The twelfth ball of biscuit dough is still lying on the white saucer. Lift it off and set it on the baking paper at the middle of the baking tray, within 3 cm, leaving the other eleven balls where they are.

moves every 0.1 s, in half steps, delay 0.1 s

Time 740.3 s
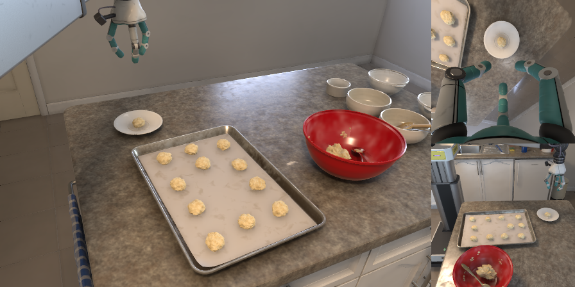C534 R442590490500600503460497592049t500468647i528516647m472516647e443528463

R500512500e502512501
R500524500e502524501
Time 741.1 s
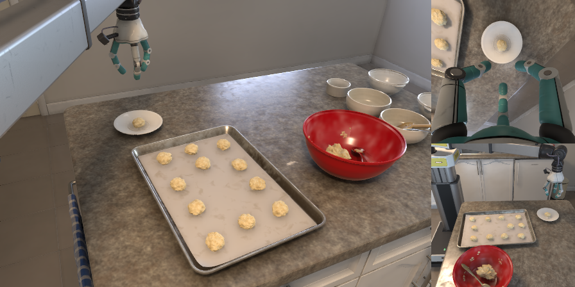C534 R442603490500600503460497592049t500468647i528516647m472516647e443540463

R500556500e502544501
R500558500e500544500
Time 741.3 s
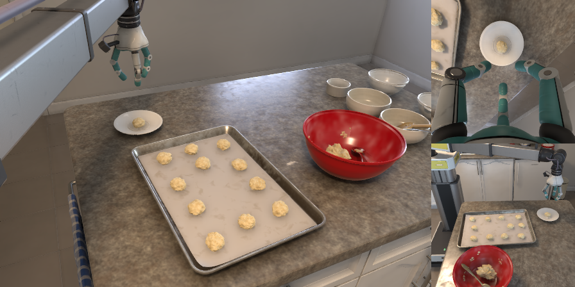C534 R442609490500600503460497592049t500468647i528516647m472516647e443548463

R500556500e500544500
R500558500e500544500
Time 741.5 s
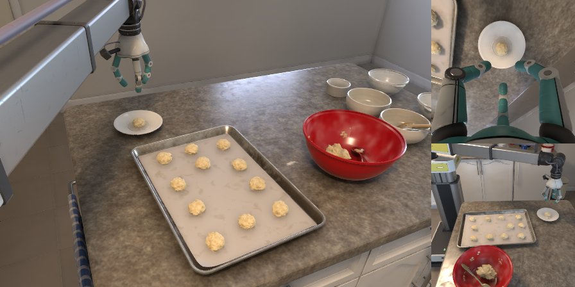C534 R442613490500600503460497592049t500468647i528516647m472516647e443550463

R500556500e500544500
R500556500e500544500
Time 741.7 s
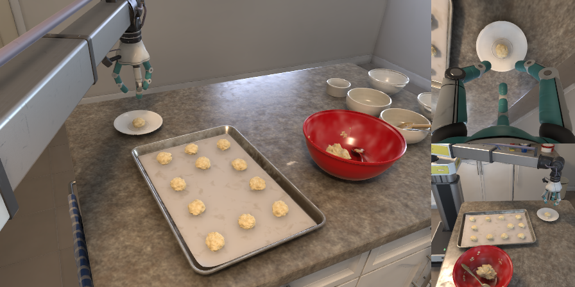C534 R442619490500600503460497592049t500468647i528516647m472516647e443558463

R501558498e500544500
R501556498e500544500
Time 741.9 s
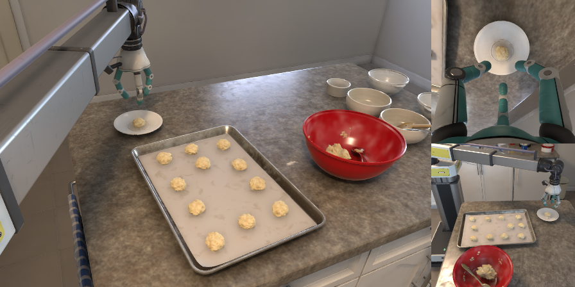C534 R442624490500600503460497592049t500468647i528516647m472516647e443563463

R500554500e502544501
R500546500e502544501
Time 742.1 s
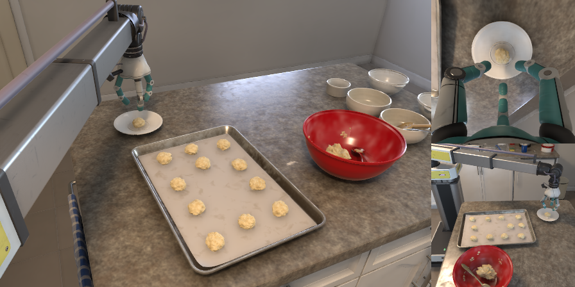C534 R442629490500600503460497592049t500468647i528516647m472516647e443568463

R500532500e500532500
hold
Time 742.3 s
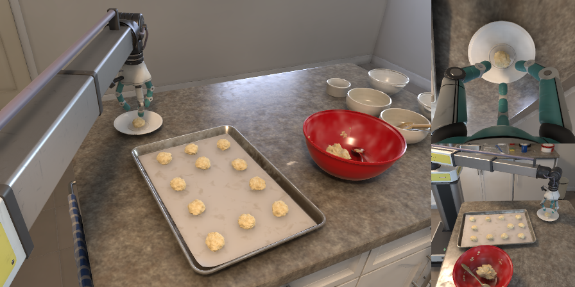C534 R442633490500600503460497592049t500468647i528516647m472516647e443570463

R500500500
hold
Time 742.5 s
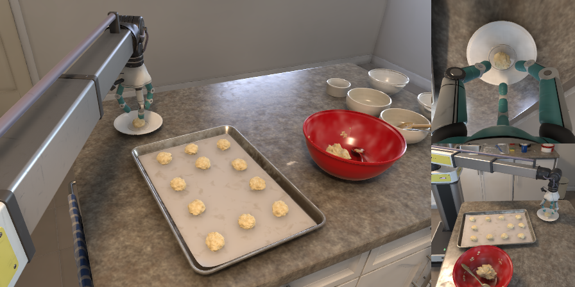C534 R442634490500600503460497592049t500468647i528516647m472516647e443572463

hold
hold
R498500493498500501500
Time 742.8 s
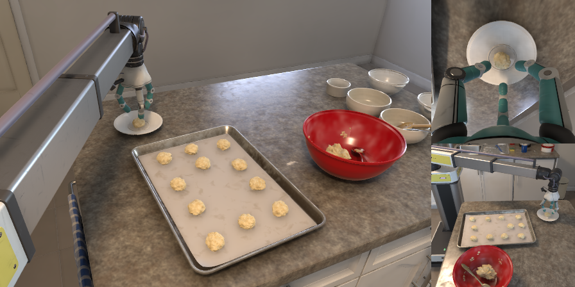C534 R442634490500600503460497592049t500468647i528516647m472516647e443572463

R497500489496500501500
R498500491496500501500
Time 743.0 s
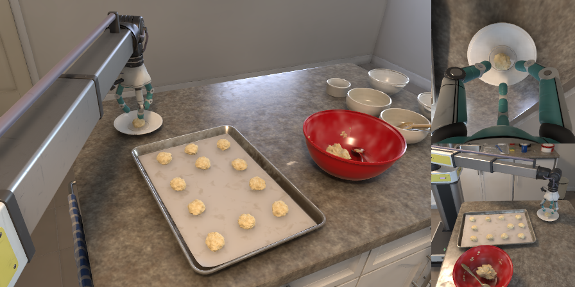C534 R441634489500600502460498592049t500468647i528516647m472516647e443572463

hold
hold
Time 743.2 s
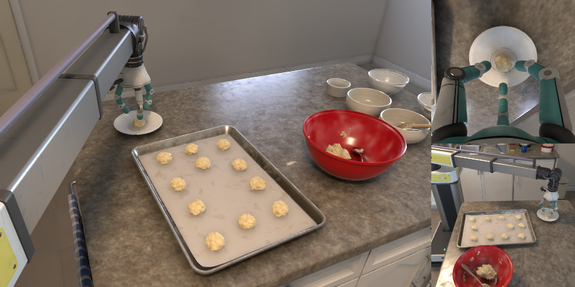C534 R441634489500600501460499592049t500468647i528516647m472516647e443572463

hold
R501510498e501510498
R501526498e501528498
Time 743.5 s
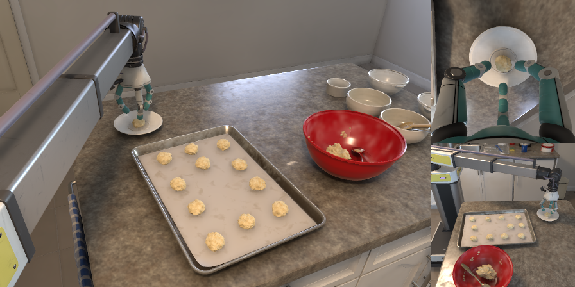C534 R441634489500600501460499592049t500468647i528516647m472516647e443573463

R500542500e501540498
R500546500e500544500
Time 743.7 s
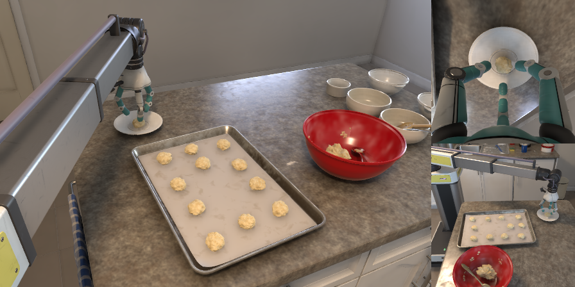C534 R441637489500600501460499592049t500468647i528516647m472516647e443577463

R500538500e501538498
R500522500e501522498
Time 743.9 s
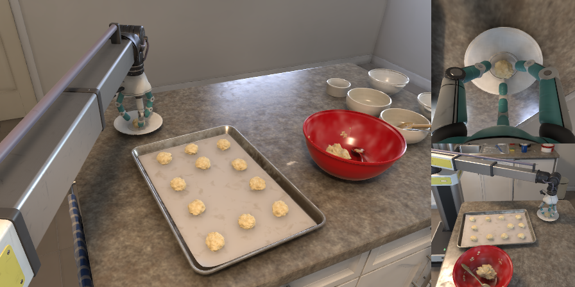C534 R441642489500600501460499592049t500468647i528516647m472516647e443582463

hold
hold
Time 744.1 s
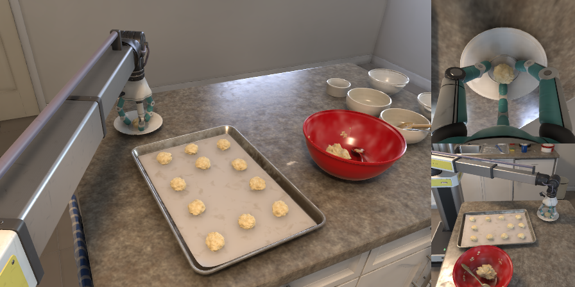C534 R441644489500600501460499592049t500468646i528516647m472517647e443583463

hold
Rt500504500i497498500m503498500
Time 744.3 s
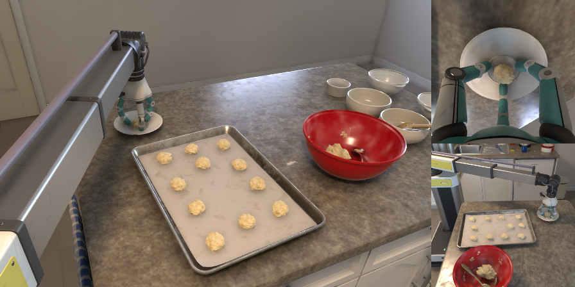C534 R441644489500600501460499592049t500468646i528516647m472516646e443583463

Rt500507500i494496500m506496500
Rt500510500i491495500m509495500
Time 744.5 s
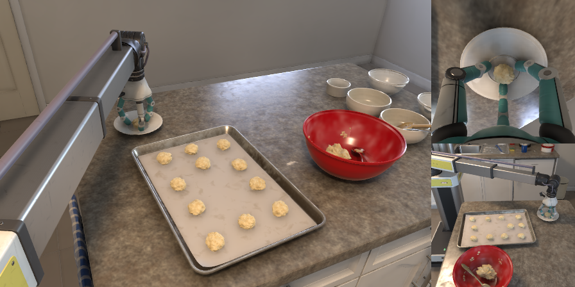C534 R441644489500600501460499592043t500471647i526515647m474515647e443583463

Rt500501500i498499500m501499500
Rt500501500i498499500m502499500
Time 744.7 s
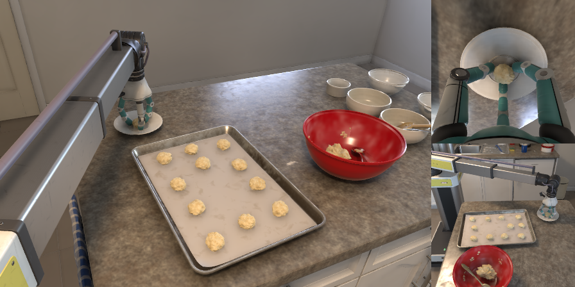C534 R441644489500600501460499592035t500475646i522513647m477513646e443583463

Rt500501499i498499499m502499499
Rt500502500
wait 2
R500494500e501494498
